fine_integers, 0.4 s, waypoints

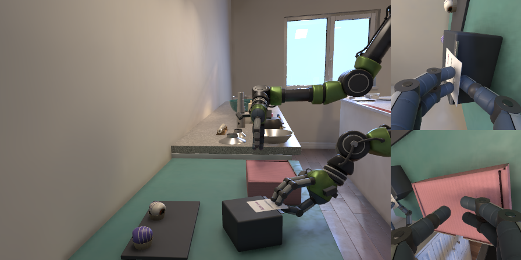R 617 -50 146, 4 50 -87, -6 -87 -50, 13, tips 0 -15 145, 12 14 147, -12 15 146. L 558 275 76, 88 40 -26, -24 -11 -97, 3, tips 0 11 146, 12 -9 147, -12 -9 147. Base. Camera 608 979 394, 22 -96 -18, -98 -21 -4
61695,-4961,14620,-26193,946,-266,1314,0,-1542,14491,1151,1436,14661,-1152,1527,14610,55848,27495,7572,-16041,10317,-7884,315,0,1112,14579,1151,-925,14702,-1152,-901,14714,0,0,0

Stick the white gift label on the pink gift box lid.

61788,-5012,14546,-26192,946,-266,1338,0,-1608,14611,1152,1469,14683,-1152,1479,14629,55305,27171,8572,-16044,10320,-7882,0,0,348,14333,1151,-269,14485,-1152,-279,14476,-22,13,7
